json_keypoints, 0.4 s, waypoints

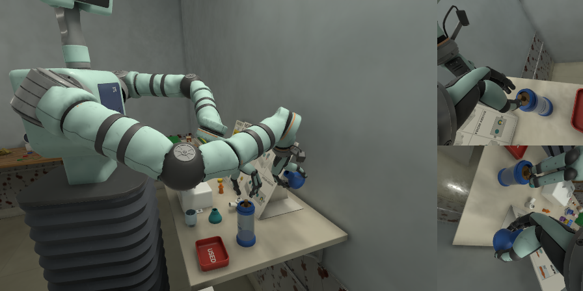R 603 -159 1093, 74 10 -67, -63 45 -63, 47, tips 13 9 105, 18 68 105, 3 69 106. L 446 -175 1078, 0 0 -100, -91 41 0, 23, tips 13 -21 104, 18 -57 105, 3 -57 105. Base. Camera 311 -740 1403, 11 95 -30, 99 -13 -4
{"right": {"points": [514.4, -171.4, 1173.6, 624.1, -173.9, 1114.5, 581.8, -144.1, 1072.4], "thumb": [13.1, 9.0, 104.5], "index": [18.3, 68.1, 105.2], "middle": [3.2, 68.8, 105.5]}, "left": {"points": [446.0, -175.4, 1197.6, 426.3, -166.2, 1077.6, 465.8, -184.0, 1077.6], "thumb": [12.8, -21.4, 104.1], "index": [17.8, -57.1, 105.0], "middle": [3.3, -57.5, 105.0]}, "base": [0.0, 0.0, 0.000]}

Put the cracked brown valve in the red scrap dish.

{"right": {"points": [514.5, -171.4, 1173.6, 619.5, -170.8, 1109.9, 586.4, -147.4, 1076.9], "thumb": [14.7, 32.0, 100.5], "index": [16.9, 53.8, 103.3], "middle": [3.5, 59.7, 104.0]}, "left": {"points": [446.9, -174.3, 1170.7, 426.9, -165.1, 1050.7, 466.9, -183.1, 1050.7], "thumb": [12.9, -21.5, 104.3], "index": [17.6, -57.1, 105.0], "middle": [3.3, -57.2, 105.0]}}
